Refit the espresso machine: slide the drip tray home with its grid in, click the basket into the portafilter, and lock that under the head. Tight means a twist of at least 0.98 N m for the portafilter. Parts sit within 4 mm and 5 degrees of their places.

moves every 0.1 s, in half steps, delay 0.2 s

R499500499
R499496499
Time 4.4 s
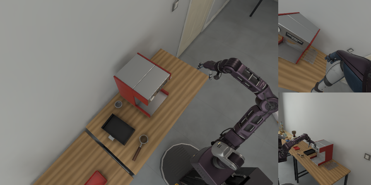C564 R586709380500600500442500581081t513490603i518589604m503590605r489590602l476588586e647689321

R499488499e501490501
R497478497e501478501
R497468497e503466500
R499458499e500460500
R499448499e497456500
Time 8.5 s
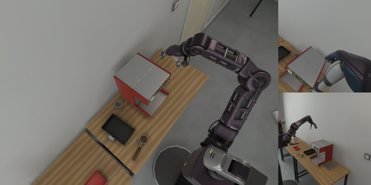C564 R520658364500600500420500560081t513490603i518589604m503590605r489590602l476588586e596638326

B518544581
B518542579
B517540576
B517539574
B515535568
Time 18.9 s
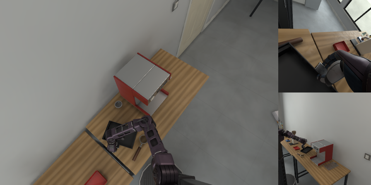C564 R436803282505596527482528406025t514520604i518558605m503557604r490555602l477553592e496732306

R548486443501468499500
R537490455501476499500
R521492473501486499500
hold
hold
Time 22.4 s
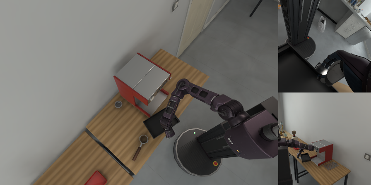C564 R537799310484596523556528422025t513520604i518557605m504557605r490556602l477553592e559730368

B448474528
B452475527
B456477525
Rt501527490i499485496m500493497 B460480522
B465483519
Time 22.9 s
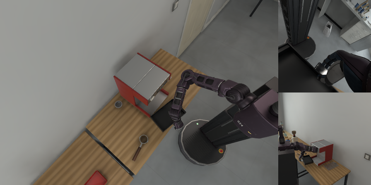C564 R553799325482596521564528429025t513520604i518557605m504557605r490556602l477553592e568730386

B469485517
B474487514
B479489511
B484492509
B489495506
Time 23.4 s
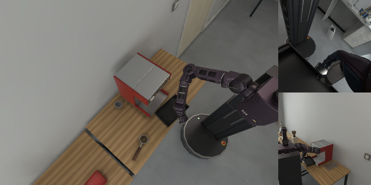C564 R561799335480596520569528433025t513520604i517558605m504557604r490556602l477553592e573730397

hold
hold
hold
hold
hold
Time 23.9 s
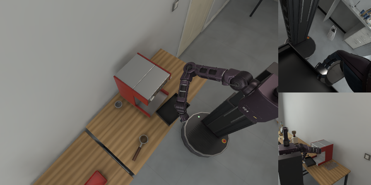C564 R563799337480596520570528434025t513520604i517558605m504557605r490556602l477553592e575730400

hold
hold
hold
R501512499501494501500
R500526500501488501500
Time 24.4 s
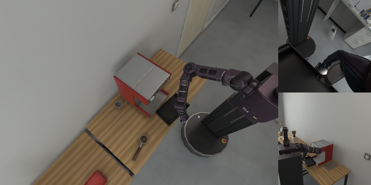C564 R563799337480596520570528434025t513520604i517558605m504557605r490556602l477553592e575730400

R499542499501482501500
R494550497500482500500
R492546503500488500500
R490534507
R493520507
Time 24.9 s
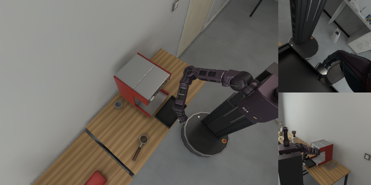C564 R561809337478596517577527443025t513520604i517558605m504557605r490556602l477553592e575736397

hold
hold
hold
R490500507
R479500518
R475500523503500503500
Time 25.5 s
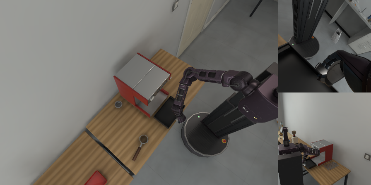C564 R560813338478596517578527444025t513520604i517558605m504557605r490556602l477553592e576738396

R476500521
R477498520
R477496520
R470496524
R465498530
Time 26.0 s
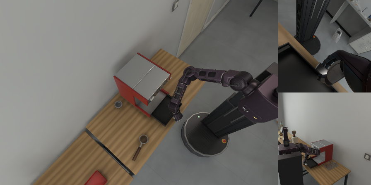C564 R554814344478596517578528444025t513520604i517558606m503557605r490556602l477553592e575736396

R462498533
R460498534
R460498534
R462498533
R473502524
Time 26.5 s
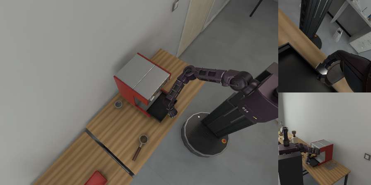C564 R544814352478596517578528444025t513520604i517558606m504557605r490556602l477553592e574734397

R482504516
hold
R499498501
R503502500500500500500t502509497i500492498m500495500r500498500l500498500
Rt500484507i501506503m500504503r500500501l500499500
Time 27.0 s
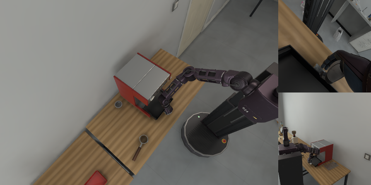C564 R537814358477596517578528444000t513538599i517547603m504552603r490553602l477553592e573735395

R501500499t500488507i500503502m500500503r500498501l500499500
Rt500493504i500501500m500502501
Rt501510497i499492498m500496499
Rt502519492i500490496m500494497
Rt501513495i500495499m500499500r499504501l500504501
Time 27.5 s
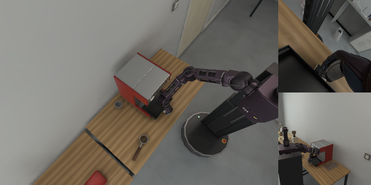C564 R537815358478596517578528444007t513531604i517549605m504551605r490551602l477552592e573735395

Rt500484505i500513503m499518504r499518503l497518501
Rt499466506i502537502m500532504r500532501l498528498
Rt499459503i501536501m500534501r501529499l500526495
Rt499464499i500527498m500523499r501520498l502518494
Rt501473495i499514497m500513498r500512498l502510495
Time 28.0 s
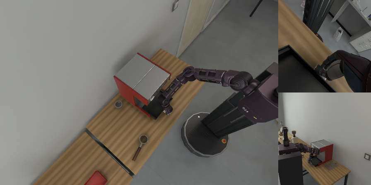C564 R537815358478596517578528444020t513529605i518559607m503563607r489567605l474569593e573735395

R501500499t502479495m500507499l501505497
Rt502482494m500504499l500503498
Rt500492497
Rt499503501l500501500
R503488497t499519504i500488501m500488500r500488500l500492504
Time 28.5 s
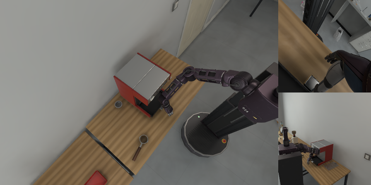C564 R537815358478596517578528444081t514485601i518589604m503589606r490590603l477586586e573735395

R506468497m500488500
R513450490499506499500t500516502i500487500m500488500r500490499
R523442480497516497500i500489500m500488500r500490499l501492503
R530446473496524499500t500509500i500488500m500488500r500489500l501482502
R535462470494530497500t500512499i500487500m500488500r500488500
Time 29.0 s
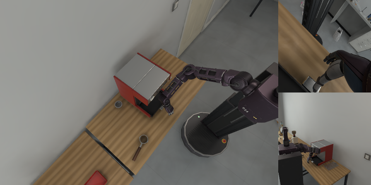C564 R538809357478596517577528442066t512499604i518577605m503578605r490578602l476580590e573731398

R537474469494534497500t500501498i500488500m500488500r500488500
R535478467493534496500t500508499i500495500m500495500r500493500
R535478467493534496500t500510500i500496500m500495500r500495500l500498500
R537478469493534496500t500507499i500497499m500499499r500497500
R537478469493536499500t500502500i500498500m500498500
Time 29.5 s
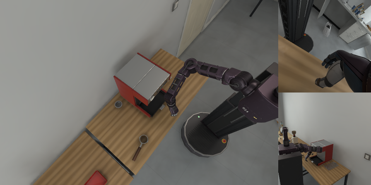C564 R547799349485597518559523422038t513510605i518560605m503561606r490562602l477562592e575724405

R537476469493536499500t500504499i500497499m500498499
R537478469493534496500t501514497i500493499m500496499
R535478467493534496500t500503500i500499500m500499500
R535478467494534497500t501511498i500496499m500497500
R537478469493534496500t499495502i500505501m500502501
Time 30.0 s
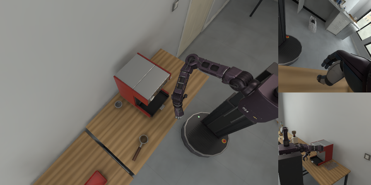C564 R557793341493599515531517406022t513522604i518555604m503558605r490559602l477561592e576718409

R534480472493532496500
R528482475494526497500
R518488482496518499500
R508494492
hold
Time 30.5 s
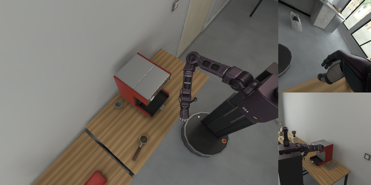C564 R566787334500599510503510401023t512522605i518558605m503558605r490559602l477561592e577715411

R501500499
hold
B501500497
B504502489
B508504476
B511506463
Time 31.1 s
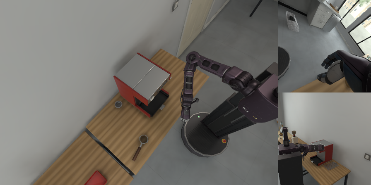C564 R567786333501600509499509400025t512521605i518558605m503558605r490559602l477561592e577715411

B515507452
B518508443
B521509435
B523509429
B525510425
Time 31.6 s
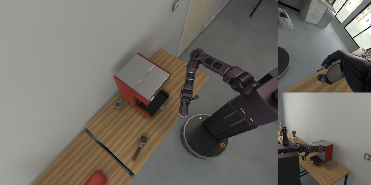C564 R564786341502600509485509402025t512521605i518558605m503558605r490559602l477561592e586715417

B525510423
B524510425
B523510427
B521509433
B520508438
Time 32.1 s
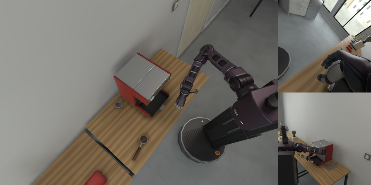C564 R562787358504600508458509410025t512521605i518558605m503558605r490559602l477561592e604715425

B517507446
B514506457
B510505469
B506503482
hold
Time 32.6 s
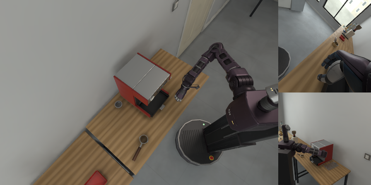C564 R563787372506600507439509421025t512521605i518558605m503558605r490559602l477561592e619715428

hold
R497504508499508501500 B500500500
R493510521499518504500
R487516533499526504500
R484520541497532506500
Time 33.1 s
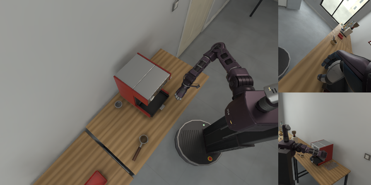C564 R564787374506600506435509424025t512521605i518558605m503558605r490559602l477561592e622714428

R484522544497536506500
R484522547497538508500
R484524547497538508500
R484524547497538506500
R484522547497538506500
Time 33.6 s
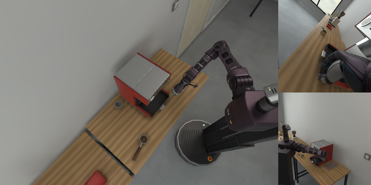C564 R559792385502600502415503447025t512521605i518558605m503558605r490559602l477561592e624712429

R483522548499538507500
R483524545499538507500
R483524545499538507500
R483522548500538508500
R483522545500538508500
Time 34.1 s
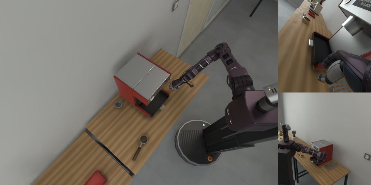C564 R555799398497600500402497479025t512521605i518558605m503558605r490559602l477561592e628717427

R484524547501538507500
R483522545504538507500
R483522545504538507500
R483522545503538508500
R484522547504538507500
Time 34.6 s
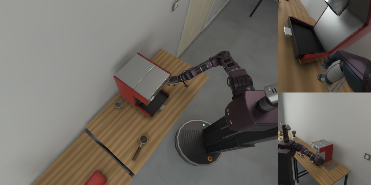C564 R550805412490599502402490515025t512521605i518558605m503558605r490559602l477561592e635732421

R483522545504538507500
R482522544503538508500
R483520542504534507500
R487516535503528506500
R490512524501520504500
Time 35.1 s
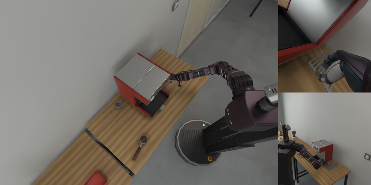C564 R546811425485598509414483548025t512521605i518558605m503558605r490559602l477561592e636748411

R494506511503512503500
R497500503
hold
R499500499500500500500
hold
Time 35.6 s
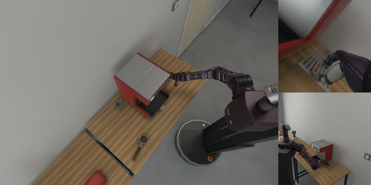C564 R543814431484598513423479561025t512521605i518558605m503558605r490559602l477561592e633754405

hold
hold
hold
R500512497
R499528496
R499534496
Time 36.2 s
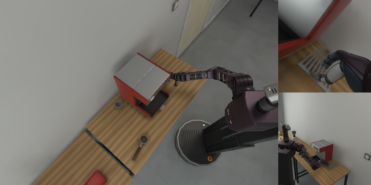C564 R543814431484598513423479561025t512521605i518558605m503558605r490559602l477561592e632754405

R499534496
R500530497
R500522497
hold
R501506499t501499500
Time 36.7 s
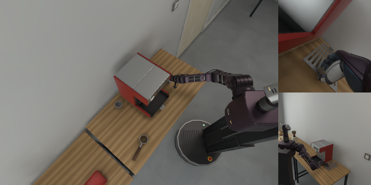C564 R543823431484598513423479561025t512521605i518558605m503558605r490559602l477561592e630758401

R500506500
hold
Rt501504500i500495500m500495500r500495500l500495500
hold
Ri500495500m500495500r500495500
Rt500504500i500495500m500495500r500495500l500495500
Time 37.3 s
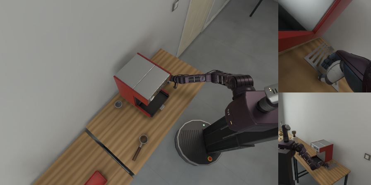C564 R543823431484598513423479560021t512523604i518556605m503556605r490557602l477558592e629758400

Ri500495500m500495500r500495500l500495500
Rt500503500i500495500m500495500r500495500l500495500
Rt500503500i500494500m500494500r500495500l500495500
Rt500503501i500494500m500494500r500495500l500495500
Rt500503501i500494500m500494500r500495500l500495500
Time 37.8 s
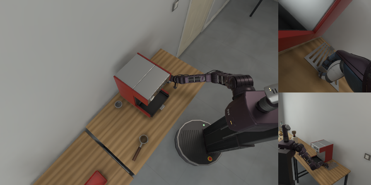C564 R543823431484598513423479560008t513528604i518548606m503549606r490549602l477551592e629758400

Rt500504500i500499499m500499499r500495500l500495500
Rt500507499m500500499
Rt500505499i499497499m500498499r500494500l500496500
Rt502520492i498487496m500493498r500497498l500495500
Rt505535480i498477490m501488495r501493497
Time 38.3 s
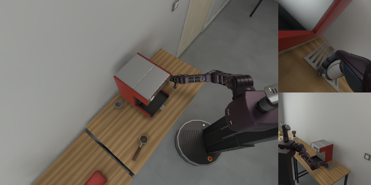C564 R543823431483598513423479560002t512531605i518546606m503545605r489544603l477544592e629758400

R500502500t508544467i498472484m501485492r502491495
R500490500501502501500r502492496
R501472499504500504500t508545467i498472484m500485491r502492496
R500452497507500507500i497473484
R500442497508500508500t507544467
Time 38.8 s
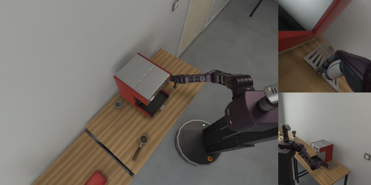C564 R543822431483598513424479561000t513532605i517543606m504543606r489542603l477539592e630758400

R500444497507500510500
R500456497504500507500
R500474497504500504500
hold
hold
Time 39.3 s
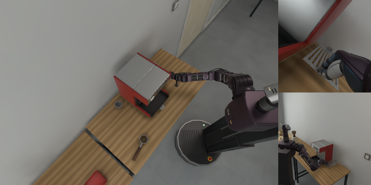C564 R543810431478596517425472560000t513532605i518543606m503543606r489543603l477539592e635756402

hold
hold
hold
R499498499
hold
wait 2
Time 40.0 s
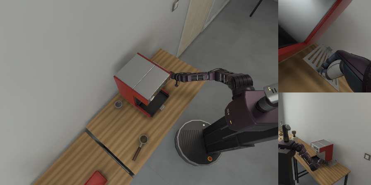C564 R543810431477596518425471560000t513532605i518543606m503543606r489543603l477539592e636756402

R514492486
R531488472e537496497
R549482456
R562478446
R568476441
R572476436
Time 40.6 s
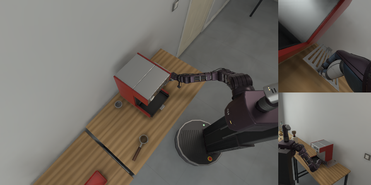C564 R549808426477596518425471559000t513532605i518543606m503543606r489543603l477539592e643755401

R571476438
R571476438e572484465
R571476438
R571476435
R569476436
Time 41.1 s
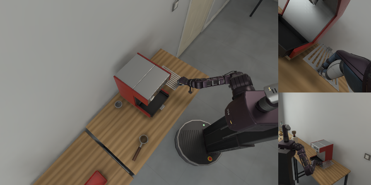C564 R568801410477596518425471560000t513532605i518543606m503543606r489543603l477539592e662753393

R566478439
R557482449501500501500e557472455
R544484459e544474465
R523490477e525484477
R506498492
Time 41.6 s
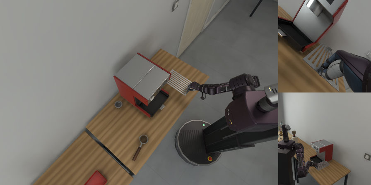C564 R587796394477596518425471559000t513532605i518543606m503543606r489543603l477539592e680746380

hold
hold
hold
hold
Rt507544468r502491495
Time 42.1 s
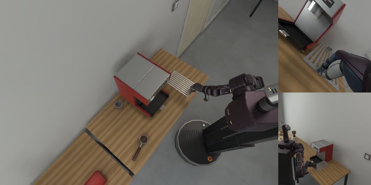C564 R590795391477596518425471560000t513532605i518543606m503543606r489543603l477539592e684744377

R497498497
hold
hold
hold
B498498504
B492493516
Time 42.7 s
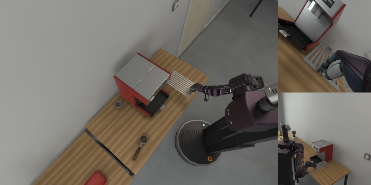C564 R590795391477596518425471560000t513532605i518543606m503543606r490543603l477539592e684745377

B483485533
B476478549
B471472560
B468469566
B468469566
